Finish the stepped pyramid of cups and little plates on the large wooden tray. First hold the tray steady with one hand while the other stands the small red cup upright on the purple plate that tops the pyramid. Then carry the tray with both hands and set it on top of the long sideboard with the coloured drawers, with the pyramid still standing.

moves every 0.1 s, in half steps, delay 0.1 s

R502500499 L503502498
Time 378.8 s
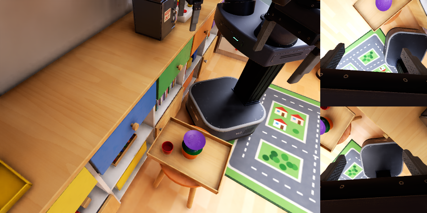C551 R527577413500600500473500596110e557483476 L566560330500600500473500596110e628474371

R502504499 L502506499
R503516498e493520500 L502516499e492518495
R503532498e493536500 L503532498e492534495
R502546499e493548500 L503546498e492544495
R502552499e492548498 L502554499e489544493
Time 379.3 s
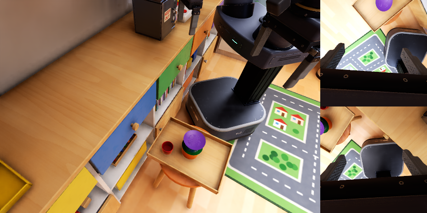C551 R527582413500600500473500596110e557487476 L566565330500600500473500596110e628477371

R503550501e492548498 L502550499e490544494
R502544499e493548500 L503546498e492544495
R503540498e494546501 L503540498e493544497
R503542498e493548500 L503544498e492546495
R502542499e494546501 L502542499e492544495
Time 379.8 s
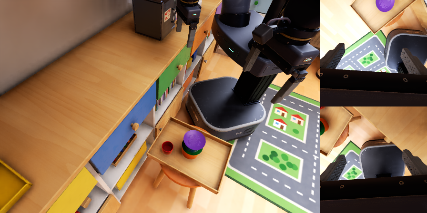C551 R527595413500600500473500596110e557498475 L566578330500600500473500596110e627488371

R502542499e493546500 L502544499e492544495
R502540499e494546501 L502540499e493544497
R503534498e495544503 L503534498e495544499
R503522498e496536505 L503522498e497536499
L503512501
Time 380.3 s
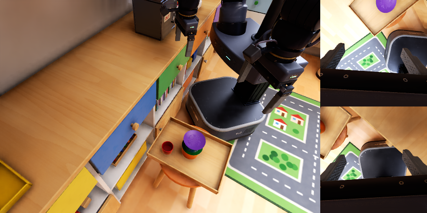C551 R527604413500600500473500596110e557509476 L566587330500600500473500596110e628500371

hold
L502502499
R503504501
hold
R504502495500502500460 L499506498500502500467
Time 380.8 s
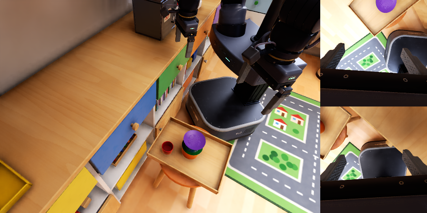C551 R527605413500600500473500596110e557511476 L566588330500600500473500596110e628502371

R507502480500506500460 L487516501500506500500
R515504459501512497460 L472532503500512500500
R526510434501516497500 L452554505501516502500
R531518414500518496460 L437570507501520502500
R534530408498520497460 L431578509500522500500
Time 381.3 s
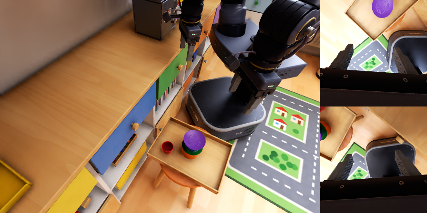C551 R529606405502600500480500598082e558514469 L560595331500600500480500598077e622504367

R531542412498522497466 L431578509500522500500
R532554416500524496500 L431580509499524503500
R528564425500526496500 L435582508499524503500
R525574436497526495500 L438582509500524500500
R521584446497526495500 L440586508500526500500
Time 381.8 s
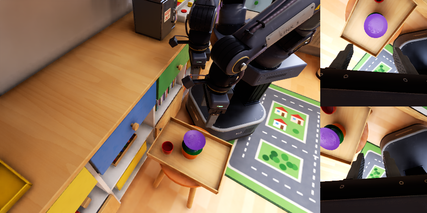C551 R538620380506600499504501600036e559527450 L539618334500600500504500600077e603514358

R516592456500526496500 L443586506499526503500
R514596464500526496500 L446588507499526503500
R511600472497526495500 L449594507500526500500
R508598482498524497500 L453594507500526500500
R508602486500524496500 L457598507499524503500
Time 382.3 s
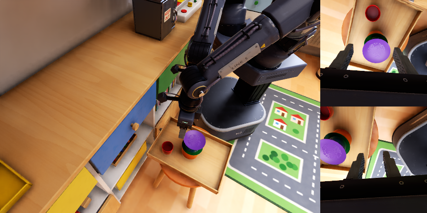C551 R541645371511599496528501596036e559545437 L524642336501600500528499596077e584530351

R506604490500522496500 L463598504499522503500
R502604496498522497500 L469600502500520500500
R502602499498518497500 L473602502500518500500
R502592499499514498500 L482596501499516503500
R502582499499512498500 L489586502499512503500
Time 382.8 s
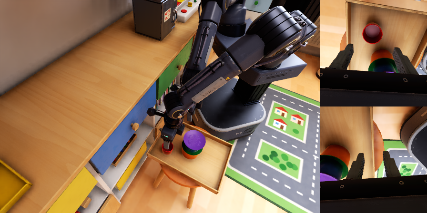C551 R542672369514599493545500589036e557564431 L515668337501600500545499589077e571552349

R504558500 L497562499
R503534501 L500536500
L502514499
L502504499
R500500500
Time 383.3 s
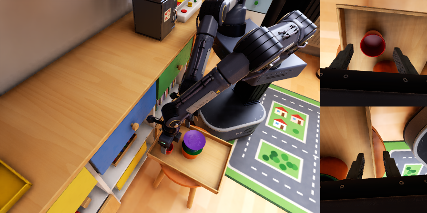C551 R542683369514599492549500587036e557575430 L513680337500600500549500587077e567563348

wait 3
R503500498
L504500500
hold
L502500499
hold
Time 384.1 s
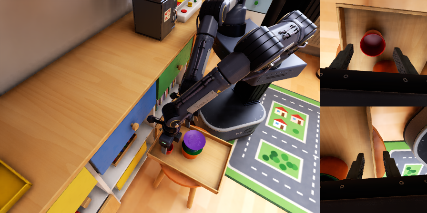C551 R542683369514599492549500587036e557575429 L514680337500600500549500587077e567563348

hold
R503510501 L502508499
R500522500 L501522497
R500532500 L501532497
R500538500 L503538501
R502534499 L502532499
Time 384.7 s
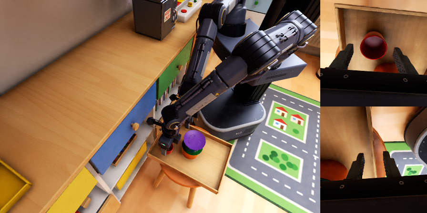C551 R542686369514599492549500587036e557579429 L513684337500600500549500587077e566567348

R503524501 L504522500
R503510501 L502510499
hold
hold
hold
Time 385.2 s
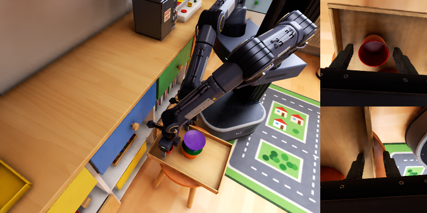C551 R542692369514599492549500587036e557584429 L513689337500600500549500587077e565571348

R502500499500500500464 L503500501500500500469
hold
L502500499
hold
hold
hold
